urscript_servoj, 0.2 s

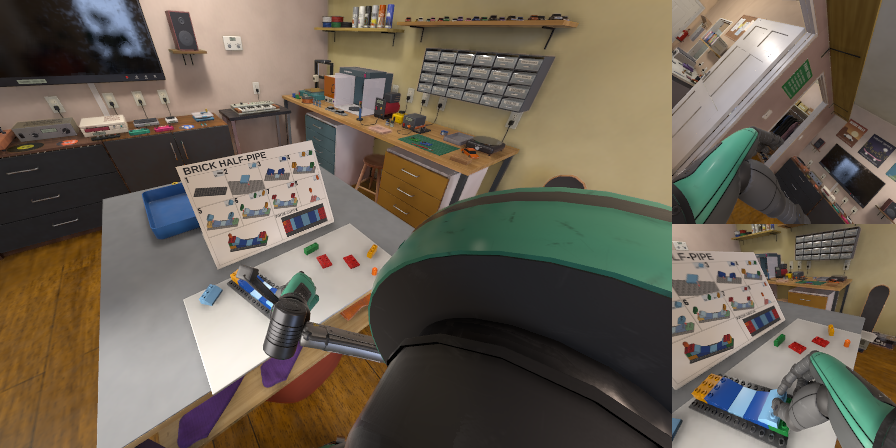R joints -15 28 -21 134 -33 -93 124, 379 -270 67, 62 2 -79, 7 -100 3, 0, tips 18 36 123, 18 56 122, 6 44 72, -10 40 63, -21 39 57. L joints -24 12 80 143 95 -53 50, 279 450 425, 84 -54 -2, -53 -82 -22, 96, tips 15 12 123, 21 -106 124, 4 -106 125, -13 -107 122, -28 -104 102. Torso joints 324. Base. Head -51 36. Camera 75 -67 554, 48 -63 -62, -78 -63 4
servoj([-0.2611, 0.4911, -0.3619, 2.3396, -0.5728, -1.6306, 2.1698]) # right
rq_move(255) # right
set_thumb([0.018, 0.036, 0.123]) # right
set_index([0.018, 0.056, 0.122]) # right
set_middle([0.006, 0.044, 0.072]) # right
set_ring([-0.010, 0.040, 0.063]) # right
set_little([-0.021, 0.039, 0.057]) # right
servoj([-0.4103, 0.2037, 1.4040, 2.5002, 1.6561, -0.9245, 0.8750]) # left
rq_move(0) # left
set_thumb([0.015, 0.012, 0.123]) # left
set_index([0.021, -0.106, 0.124]) # left
set_middle([0.004, -0.106, 0.125]) # left
set_ring([-0.013, -0.107, 0.122]) # left
set_little([-0.028, -0.104, 0.102]) # left
set_torso([0.324])
set_base([0.000, 0.000, 0.0000])
set_head([-0.8907, 0.6346])

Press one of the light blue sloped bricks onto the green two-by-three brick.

servoj([-0.2541, 0.4807, -0.3442, 2.3444, -0.5324, -1.6436, 2.1462]) # right
set_thumb([0.017, 0.044, 0.121]) # right
set_index([0.017, 0.052, 0.122]) # right
set_middle([0.006, 0.044, 0.070]) # right
set_ring([-0.010, 0.040, 0.060]) # right
set_little([-0.020, 0.039, 0.055]) # right
servoj([-0.4106, 0.2065, 1.4049, 2.5016, 1.6543, -0.9238, 0.8796]) # left
set_base([0.000, 0.000, 0.0003])
